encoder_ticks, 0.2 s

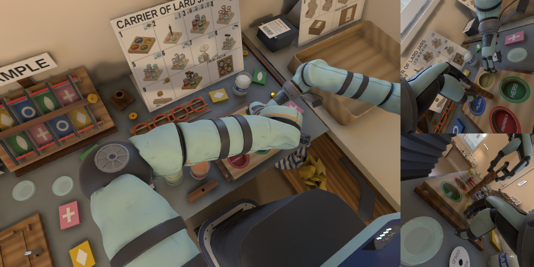R joints 30 53 -39 93 124 -71 -53, 417 -186 33, 0 22 -98, -1 98 22, 36, tips 13 15 104, 17 64 105, 3 63 105. L joints 87 27 -86 113 67 -87 111, 395 -76 142, 0 0 -100, -88 47 -1, 13, tips 13 -22 104, 13 -58 105, 5 -37 63. Torso joints 280. Base. Camera 255 210 656, 33 -25 -91, -51 -86 6
2394,2652,1605,3111,3458,1246,1442,36,13,15,104,17,64,105,3,63,105,3032,2352,1074,3337,2808,1054,3316,13,13,-22,104,13,-58,105,5,-37,63,280,0,0,2048

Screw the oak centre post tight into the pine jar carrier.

2395,2649,1599,3106,3450,1246,1443,38,13,15,104,17,64,105,4,66,107,3017,2398,1083,3337,2779,1227,3044,0,13,-30,102,14,-47,103,5,-37,60,279,0,0,2048
